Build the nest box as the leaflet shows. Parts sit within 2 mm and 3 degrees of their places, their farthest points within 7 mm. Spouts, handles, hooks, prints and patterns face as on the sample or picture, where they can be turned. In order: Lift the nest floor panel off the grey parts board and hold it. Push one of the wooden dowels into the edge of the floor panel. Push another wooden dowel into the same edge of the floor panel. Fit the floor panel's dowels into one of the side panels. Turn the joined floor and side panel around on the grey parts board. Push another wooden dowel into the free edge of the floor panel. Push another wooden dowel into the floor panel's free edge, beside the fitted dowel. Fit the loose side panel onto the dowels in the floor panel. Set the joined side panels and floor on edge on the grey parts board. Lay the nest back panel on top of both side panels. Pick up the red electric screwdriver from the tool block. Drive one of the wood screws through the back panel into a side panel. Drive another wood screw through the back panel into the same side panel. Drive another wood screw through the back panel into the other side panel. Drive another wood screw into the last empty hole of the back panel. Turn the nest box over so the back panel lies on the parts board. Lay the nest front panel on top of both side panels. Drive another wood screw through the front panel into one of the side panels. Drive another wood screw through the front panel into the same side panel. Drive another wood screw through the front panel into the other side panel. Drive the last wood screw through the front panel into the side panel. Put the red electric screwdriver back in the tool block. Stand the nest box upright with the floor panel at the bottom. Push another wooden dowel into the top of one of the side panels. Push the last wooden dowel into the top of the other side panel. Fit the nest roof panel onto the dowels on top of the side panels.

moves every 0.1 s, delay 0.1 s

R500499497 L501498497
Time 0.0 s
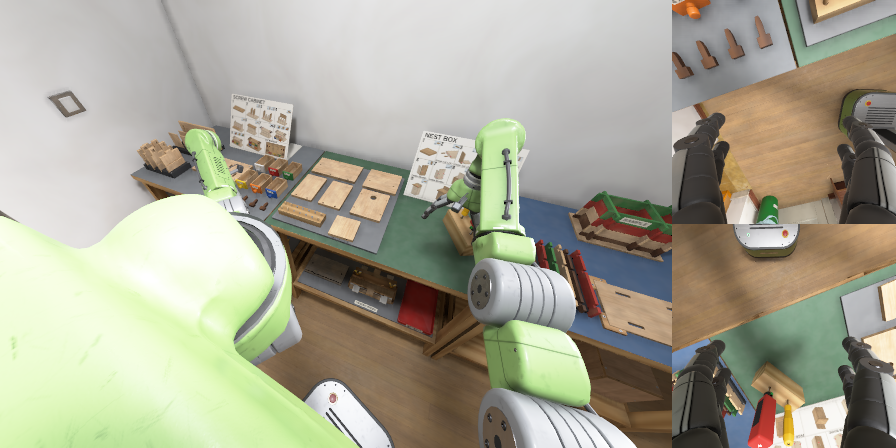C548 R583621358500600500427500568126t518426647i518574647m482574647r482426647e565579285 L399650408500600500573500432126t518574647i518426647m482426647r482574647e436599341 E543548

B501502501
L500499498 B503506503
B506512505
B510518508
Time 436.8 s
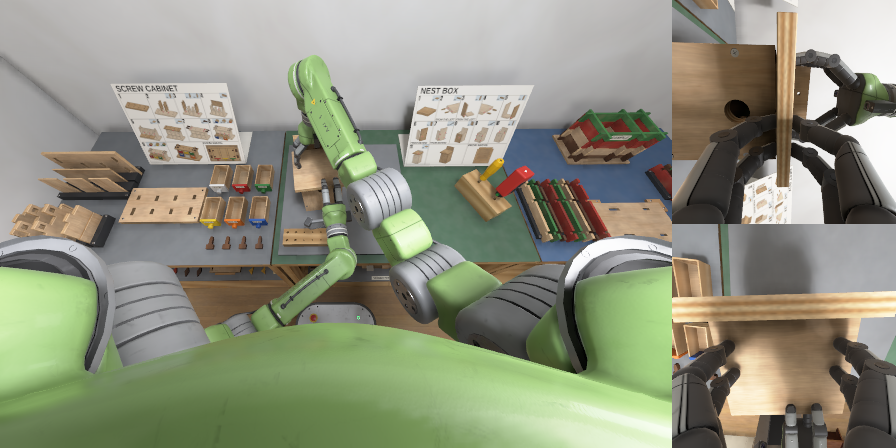C565 R485642374500600501599500515110t518437647i518563646m482563646r482438646e520593306 L495648353486497599501400497007t518511645i518488645m482488646r482511646e445642243 E500565

R502521499 L501501499
R502522499i500498501
R502523499i500497501r500498501
R503524499
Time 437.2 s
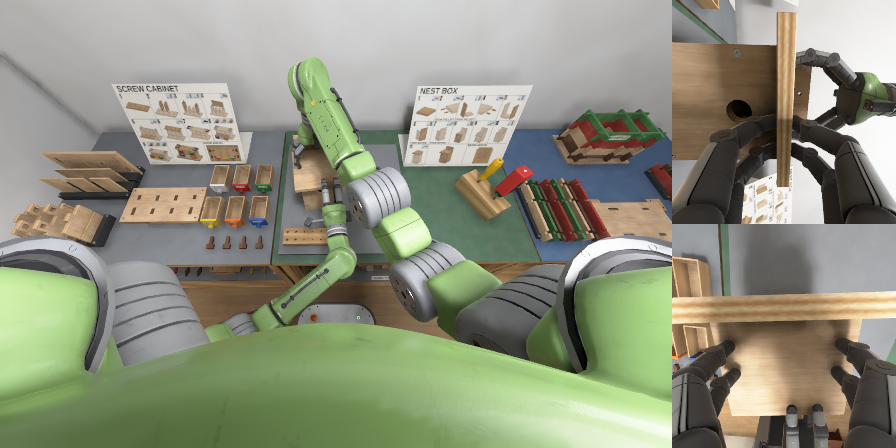C565 R485643375500600501599500515111t518437647i518565646m482564646r482439646e520593308 L495648354486497599501400497007t519511645i518488645m482488646r482511646e445642244 E500565

Ri500496501m500497502r500497501
hold
Ri500496501
Ri500495502m500497502r500497501
hold
Rm500496502
Ri500495502m500496502r500496501
L500501502
Ri500494502
Rm500497502
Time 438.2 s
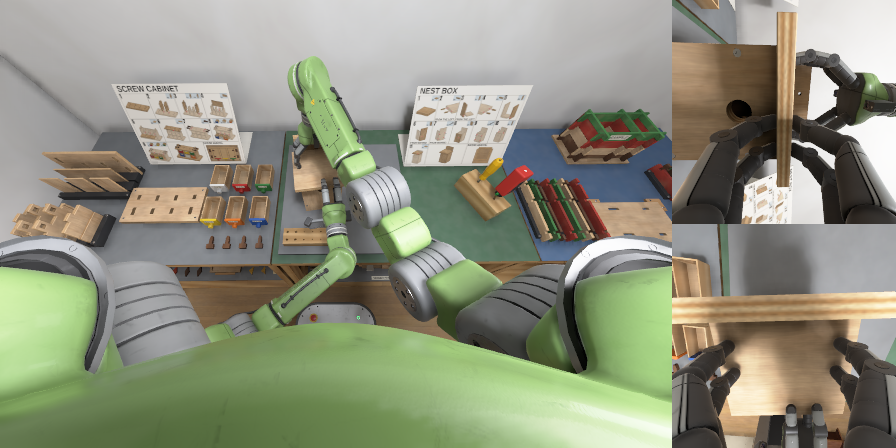C565 R485643375500600501599500515110t518437647i518563647m482563646r482438647e519593308 L494648355486496599501400497007t519511645i518488645m482488646r482512646e445642244 E500565

Ri500495501m500497502
L500501503
hold
Ri500495501
hold
Lt500465476i500549457m500549460r500451460
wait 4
L500502503500500500500t500479489i500532481m500532482r500468482
Lt500498499i500504499m500504499r500496499
Rm500498502 Lt500501500i500499500m500499500r500501500
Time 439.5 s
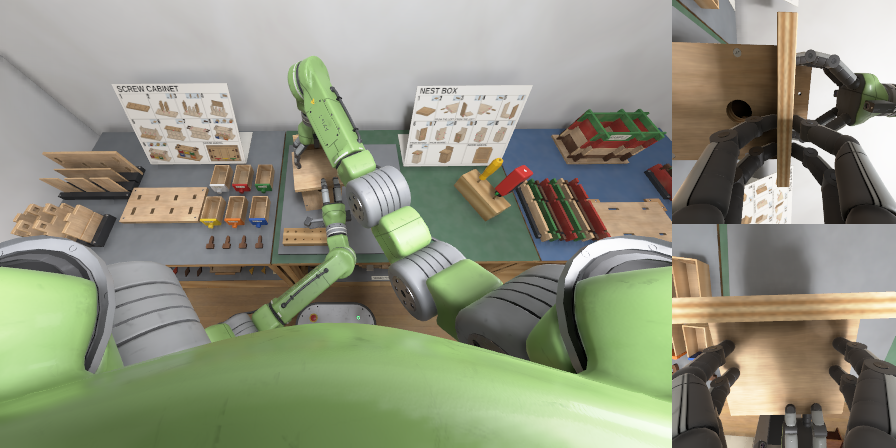C565 R485643376500600501599500515110t518437647i518563647m482562647r482437647e519593309 L494648355486496599501400497008t519512645i518488645m482488646r482512646e445642244 E500565

Lt500501500i500499500m500499500
Lt500501499i500499499m500499499r500501499
Lt500502500i500499500m500498500r500501500
Rr500496500 Lt500508500i500492500m500492500r500509500
Lt500509501i500491501m500491501r500510500
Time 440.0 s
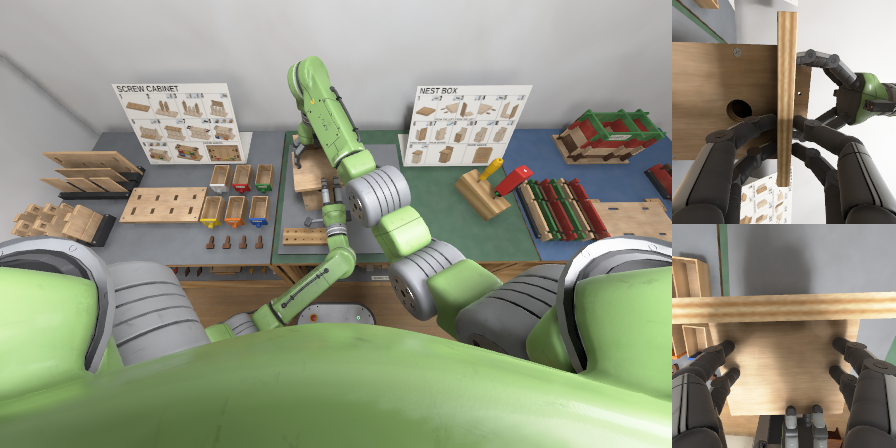C565 R485643376500600500599500515109t518437647i518562647m482562647r482438647e519593309 L494648355486496599501400496015t519515646i518485646m482485646r482515646e445642244 E500565

L499501503t500506501i500493501m500493501r500507500
Ri500495500 Lm500497500
Ri500496500m500498501
hold
L500501502
L501501499
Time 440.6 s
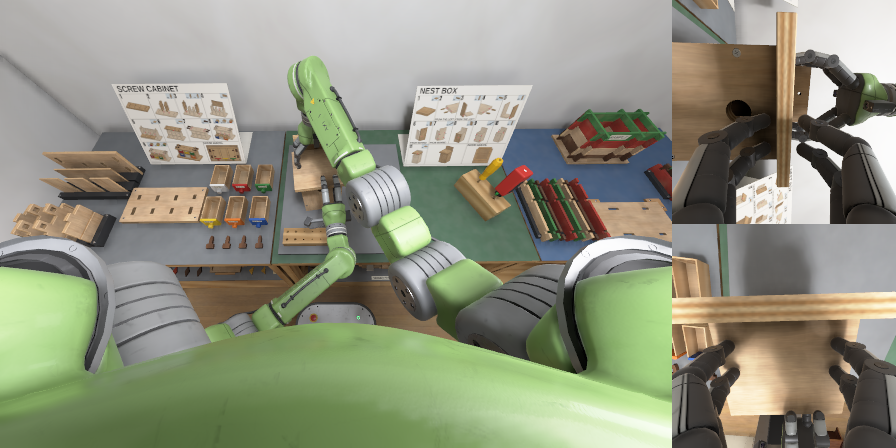C565 R485643376500600500599500515107t518437647i518560646m482562647r482437647e519593309 L494648355486496599501400496030t519523647i518477647m482477646r482523647e445642244 E500565

R501524498i500499501 L501501497
R501522498 L500501496
R501519499 L501501493
R501515499i500500501r500496500 L502501489
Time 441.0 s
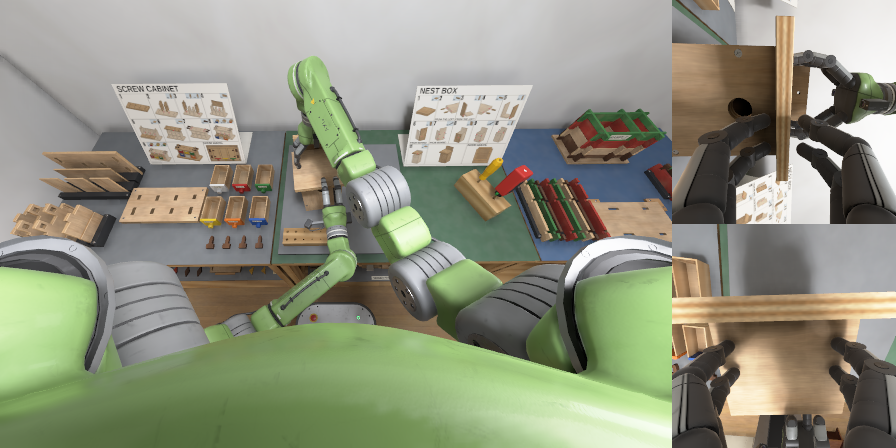C565 R485643375500600500599500515107t518437647i518560646m482562647r482438647e519593309 L495648352486496599501400496030t519523647i518477647m482477646r482523647e444642243 E500565

R501509498r500496499 L502501485
R500502498i500501501m500499501 L503501481
R500494499i500501500r500498499 L504500479
R500485499501500501500i500501500r500501500 L504499477
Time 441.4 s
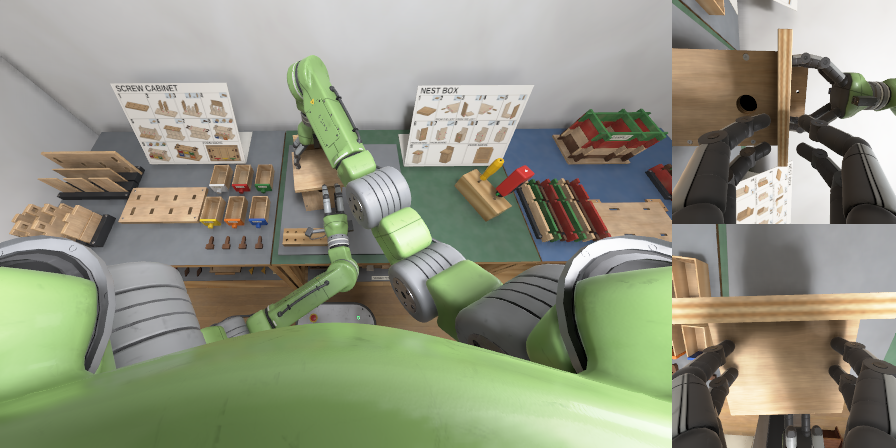C565 R485643374501600500599499515108t518437647i518561647m482562647r482435646e520592307 L496648344486497599501400497030t519523647i518477647m482477646r482523647e441641241 E500565

R502478498m500500499r500503501 L504499479
R506477496m500501499 L503499484
R513479497500501500500i500501499r500502500 L502500491
R523483498500502500500
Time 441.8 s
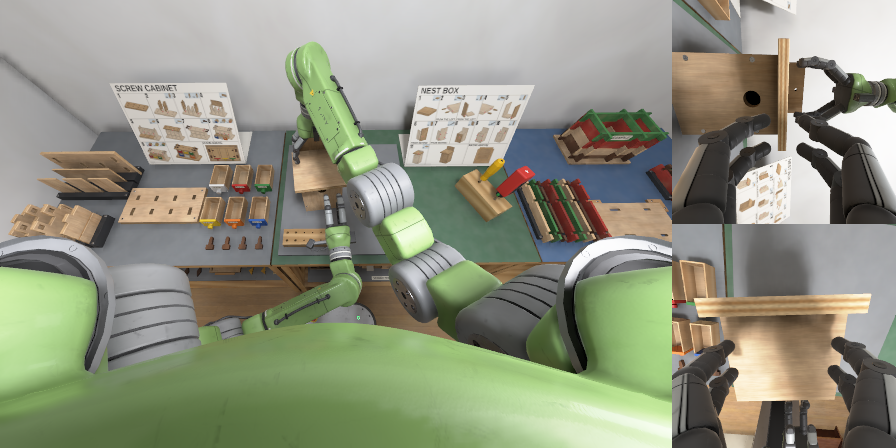C565 R486635374500600501599500515108t518437647i518561647m482561647r482436647e520589306 L497648336486497599501400497030t519523647i518477647m482477646r482523647e438641241 E500565

R535488498499503500500
R545493497499504500500
R551496496500505500500
R552497496500505500500
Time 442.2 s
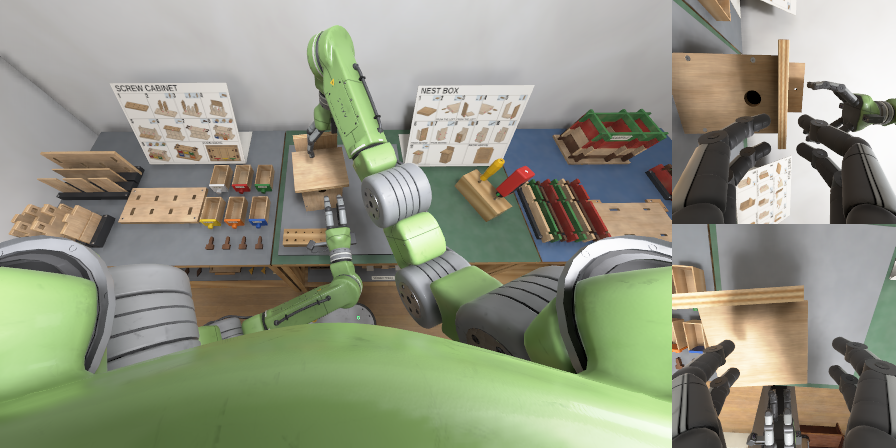C565 R500629373500600501599500511109t518437647i518562646m482562647r482437646e528587303 L498648336486497599501400497030t519523647i518477647m482477646r482523647e438641241 E500565

R549496496499505500500 L500500498
R544497497499504499500
R535498498500503499500
R523500498500502499500
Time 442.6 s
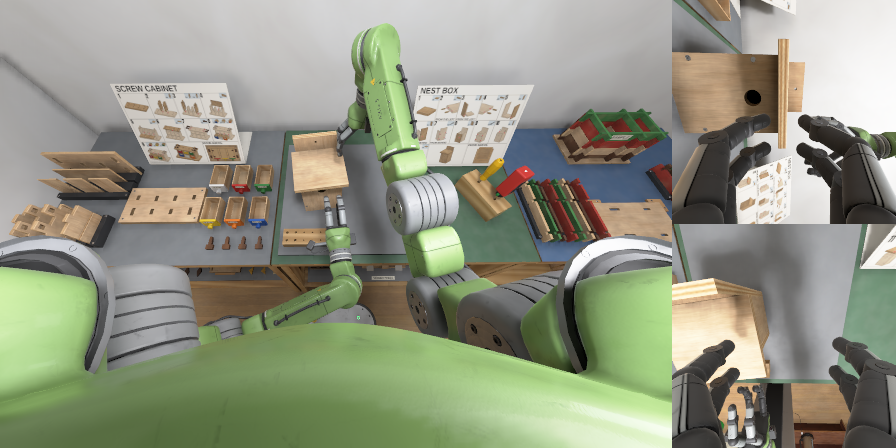C565 R521628372499600501600501504109t518437647i518562646m482562647r482437646e537587300 L497648336486496599501400497030t519523647i518477647m482477646r482523647e437641241 E500565

R512499498
R504499498
hold
R500500499
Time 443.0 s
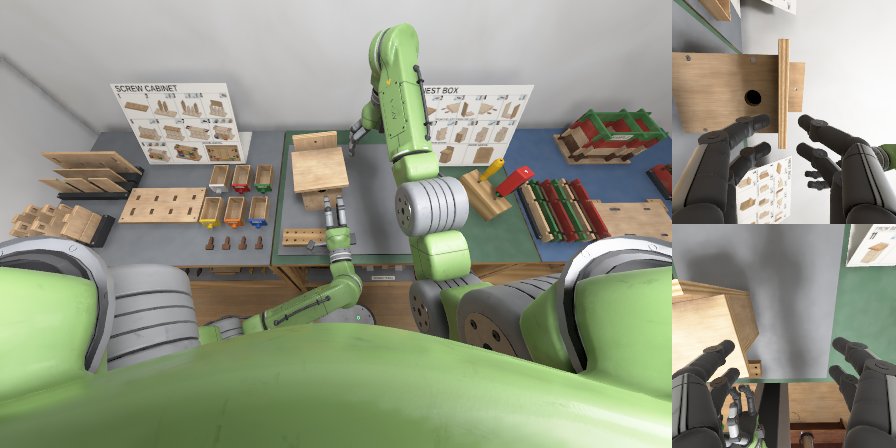C565 R527628372500600501600500502109t518437647i518562646m482562647r482437646e541587298 L497648336486497599501400497030t519523647i518477647m482477646r482523647e437641241 E500565

R500500499
hold
hold
R499500499 L500500499
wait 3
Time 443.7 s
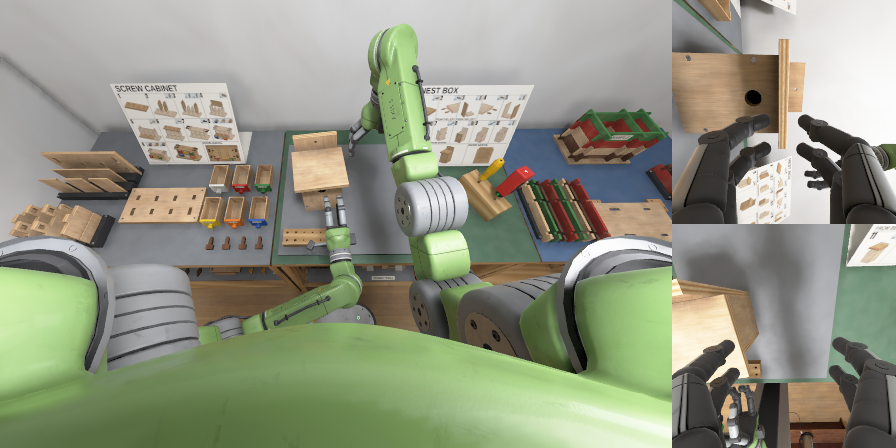C565 R527628372500600500600500502109t518437647i518562646m482562647r482437646e540587299 L497648336486496599501400497030t519523647i518477647m482477646r482523647e437641241 E500565

hold
hold
hold
hold
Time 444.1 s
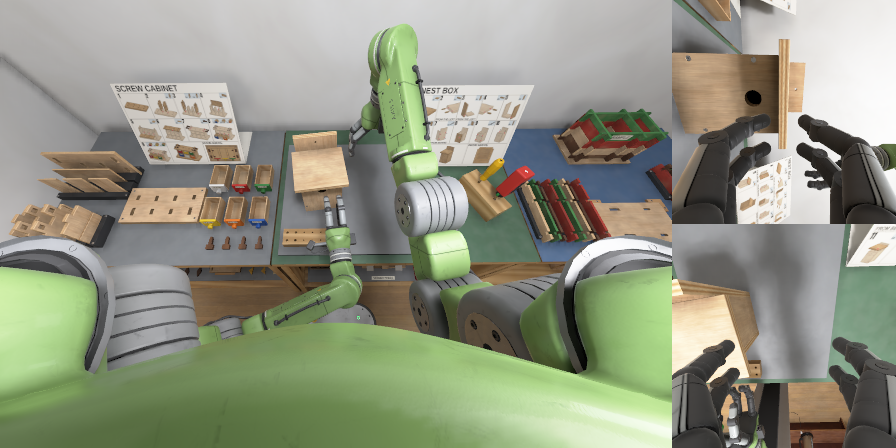C565 R527628372500600500600500502109t518437647i518562646m482562647r482437646e540587299 L497648336486496599501400497030t519523647i518477647m482477646r482523647e437641241 E500565

hold
hold
hold
hold
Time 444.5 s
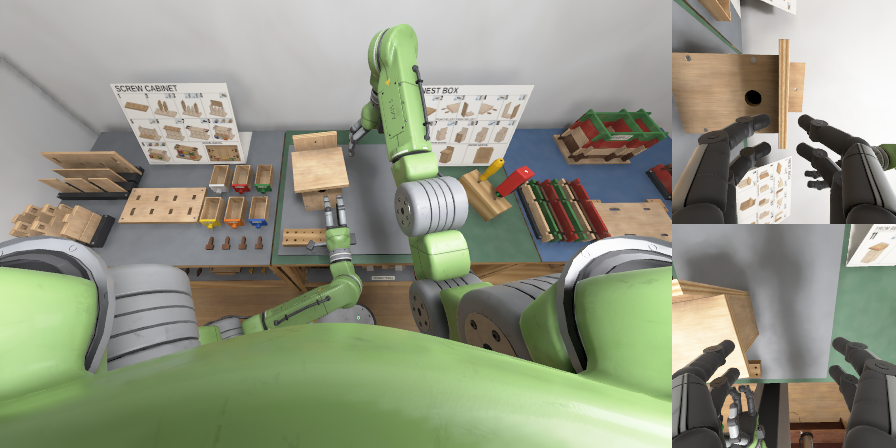C565 R527628372500600500600500502109t518437647i518562646m482562647r482437646e540587299 L497648336486496599501400497030t519523647i518477647m482477646r482523647e437641241 E500565

done
